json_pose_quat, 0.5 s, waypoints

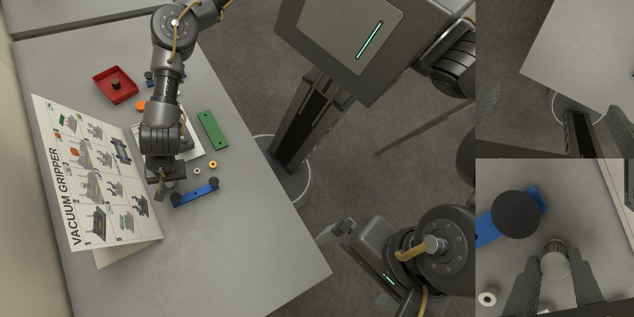R 602 -91 35, 0 0 -100, 86 -51 0, 29. L 533 342 434, 0 0 -100, 0 -100 0, 110. Base. Camera 714 206 840, -38 -25 -89, -73 67 12
{"right": {"position": [0.602, -0.091, 0.035], "rotation": [0.001, -0.869, -0.494, 0.002], "gripper": 0.029}, "left": {"position": [0.533, 0.342, 0.434], "rotation": [0.000, 1.000, 0.000, 0.000], "gripper": 0.110}, "base": [0.000, 0.000, 0.000]}

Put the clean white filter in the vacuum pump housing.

{"right": {"position": [0.600, -0.125, 0.064], "rotation": [0.000, -0.869, -0.494, 0.002], "gripper": 0.024}, "base": [0.000, 0.000, 0.001]}
